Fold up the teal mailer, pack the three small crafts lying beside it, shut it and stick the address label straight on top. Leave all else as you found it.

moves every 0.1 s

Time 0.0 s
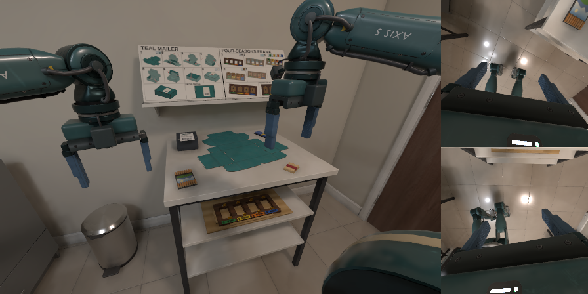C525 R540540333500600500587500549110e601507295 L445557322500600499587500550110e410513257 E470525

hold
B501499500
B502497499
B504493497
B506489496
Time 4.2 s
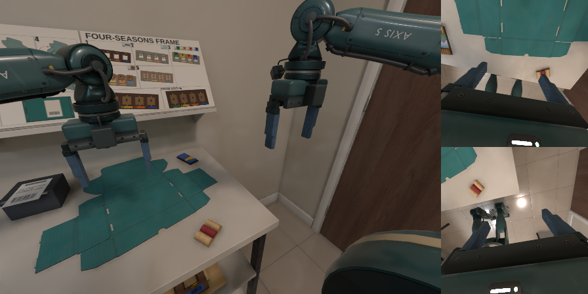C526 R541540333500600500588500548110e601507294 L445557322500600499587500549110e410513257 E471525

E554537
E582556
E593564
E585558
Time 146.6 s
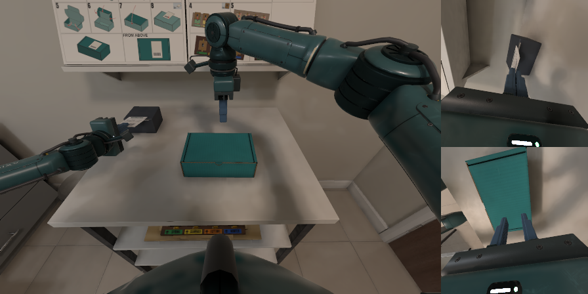C542 R502569355500600500498500600028e559526307 L415588369500528596500596472000e371555255 E500542

L506479457
L514479460
L527483468501500500500
L539487477
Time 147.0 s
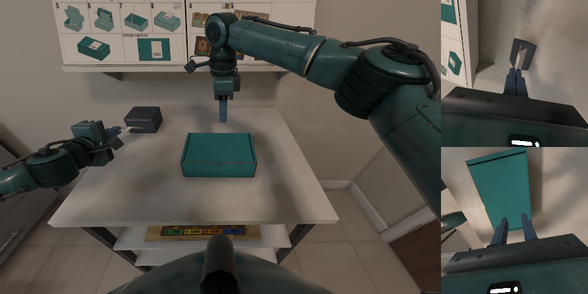C542 R502569355500600500498500600028e559526307 L422578350500527596500596473000e368550246 E500542

L547491485501500500500e510512530
L549493491502499500500e515517541
L549495494e521520546
L550498495
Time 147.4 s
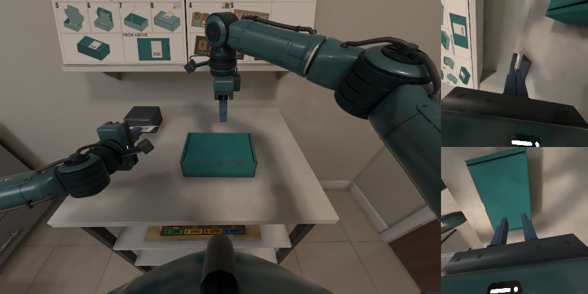C542 R502569355500600500498500600028e559525307 L443575345499526597500597474000e375557262 E500542

L550498497501500500500
L551499497
L550500498
L550500498500499499500e548515540
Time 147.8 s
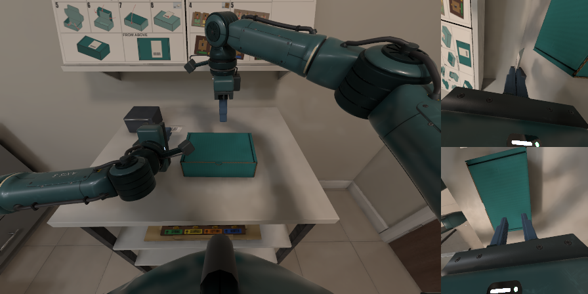C542 R502569355500600500498500600028e559525307 L465574343499525597500597475000e391567282 E500542

L550502499e551512536
L550504499e552510530
L549506499
L550507499499500500500
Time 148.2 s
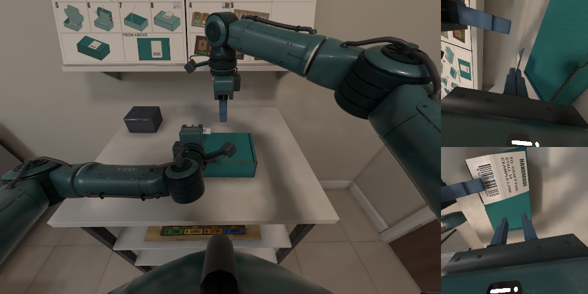C542 R502569355500600500498500600028e559525307 L487576343498525597501597475000e414572296 E500542

L546509499498500500500
L539510499497500500500
L523506499
L508502499
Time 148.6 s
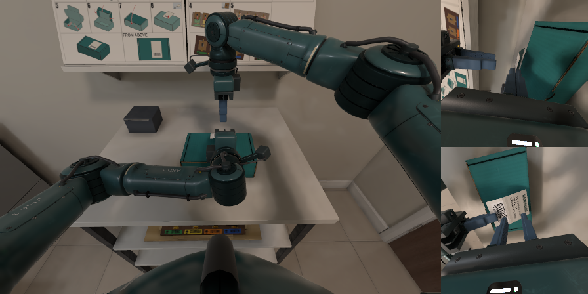C542 R502569355500600500498500600028e559525307 L503579343497528596500596472000e431575300 E500542

hold
hold
hold
R501511500500501500500e502502501 L500507497500502500500
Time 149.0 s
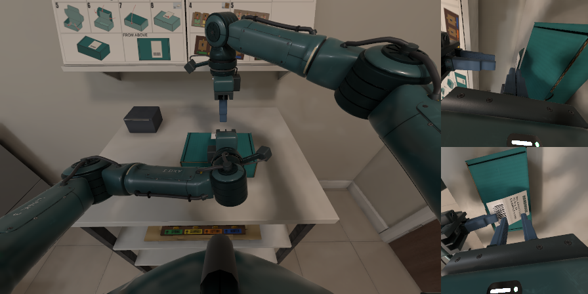C542 R502569355500600500498500600028e559525307 L504579343498528596500596472000e432575300 E500542

R501522499500502500500e505507502 L501515494500503500500
R501526498500502500500 L501519493
R501526498500502500500 L500520493500501500500
R501524498 L500517494
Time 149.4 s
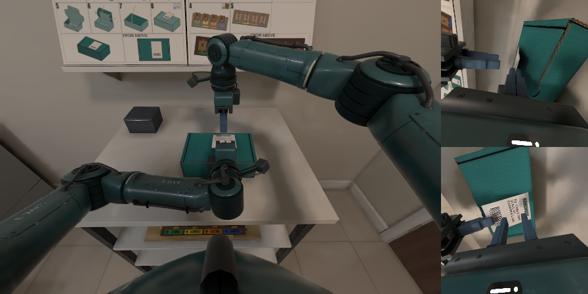C542 R503580354500600500501500600028e561530308 L504587340501528596500596472000e430579298 E500542

R501520499500501500500 L500512495
R501512499500501500500 L500506497
R500504500 L500502499
hold
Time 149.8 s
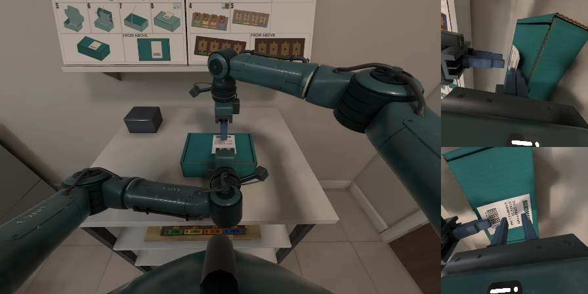C542 R503586354500600500502500600028e562533308 L504591338501528596500596472000e430581297 E500542

hold
R500510500
R500520500 L500500500
R500521500
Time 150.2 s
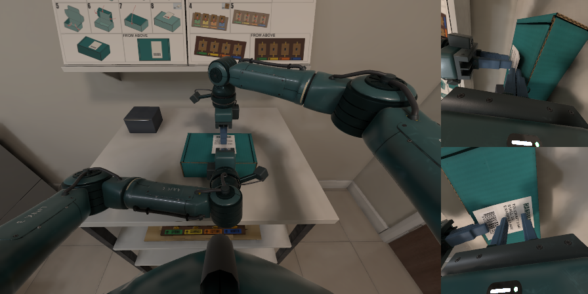C542 R503591354500600500502500600028e562536308 L504591338501528596500596472000e430581297 E500542

R500515500
R500510500
hold
hold
